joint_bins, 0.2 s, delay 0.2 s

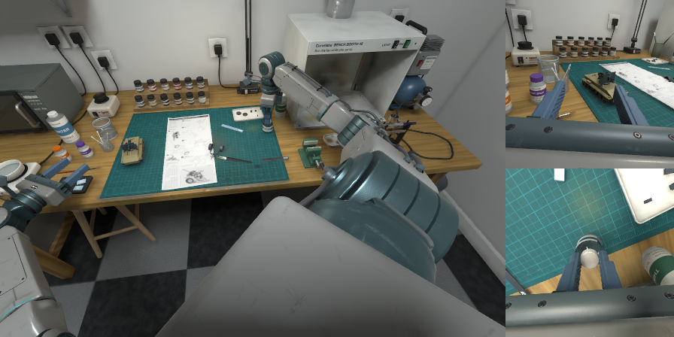R joints 18 62 81 60 -103 147, 498 -673 61, 0 0 -100, 42 -91 0, 23. L joints 44 -11 50 77 -63 96, 794 -87 95, 34 -94 -4, -94 -34 0, 64. Torso joints 624. Camera 102 -65 582, 41 -52 -75, -79 -61 0

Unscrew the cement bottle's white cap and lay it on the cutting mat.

128 129 129 130 127 129 29 128 128 128 128 128 128 149 128
